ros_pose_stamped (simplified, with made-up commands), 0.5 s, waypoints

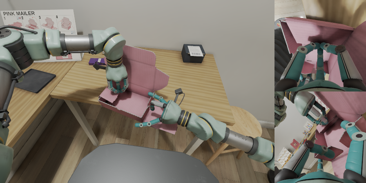R 443 30 890, 35 94 -3, 15 -9 -98, 115, tips 0 28 102, 63 29 147, -85 49 137. L 516 156 873, 0 0 -100, 93 36 0, 1, tips 0 8 145, 6 -5 146, -8 -5 148. Base. Head 8 48. Camera 102 11 1340, 66 9 -75, 14 -99 0
right_pose: {position: {x: 0.4429, y: 0.0297, z: 0.8903}, orientation: {x: -0.715, y: 0.068, z: -0.182, w: 0.671}}
right_gripper: {position: 0.1151}
right_thumb: {thumb_x: 0.0000, thumb_y: 0.0282, thumb_z: 0.1022}
right_index: {index_x: 0.0633, index_y: 0.0293, index_z: 0.1473}
right_middle: {middle_x: -0.0854, middle_y: 0.0494, middle_z: 0.1375}
left_pose: {position: {x: 0.5156, y: 0.1564, z: 0.8725}, orientation: {x: 0.567, y: 0.824, z: 0.001, w: 0.001}}
left_gripper: {position: 0.0010}
left_thumb: {thumb_x: 0.0000, thumb_y: 0.0084, thumb_z: 0.1450}
left_index: {index_x: 0.0058, index_y: -0.0049, index_z: 0.1465}
left_middle: {middle_x: -0.0083, middle_y: -0.0047, middle_z: 0.1483}
base: {forward: 0.0000, left: 0.0000, turn_left: 0.000}
head: {pan: 0.140, tilt: 0.839}

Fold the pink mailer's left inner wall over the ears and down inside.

right_pose: {position: {x: 0.4427, y: 0.0287, z: 0.8857}, orientation: {x: -0.716, y: 0.078, z: -0.171, w: 0.672}}
right_gripper: {position: 0.1101}
right_thumb: {thumb_x: 0.0000, thumb_y: 0.0271, thumb_z: 0.0994}
right_index: {index_x: 0.0709, index_y: 0.0492, index_z: 0.1414}
right_middle: {middle_x: -0.0655, middle_y: 0.0374, middle_z: 0.1460}
left_pose: {position: {x: 0.5155, y: 0.1565, z: 0.8718}, orientation: {x: 0.565, y: 0.825, z: 0.001, w: 0.001}}
left_gripper: {position: 0.0256}
left_thumb: {thumb_x: 0.0000, thumb_y: -0.0138, thumb_z: 0.1298}
left_index: {index_x: -0.0234, index_y: 0.0140, index_z: 0.1190}
left_middle: {middle_x: 0.0252, middle_y: 0.0145, middle_z: 0.1174}
base: {forward: 0.0001, left: 0.0000, turn_left: 0.000}
head: {pan: 0.154, tilt: 0.836}
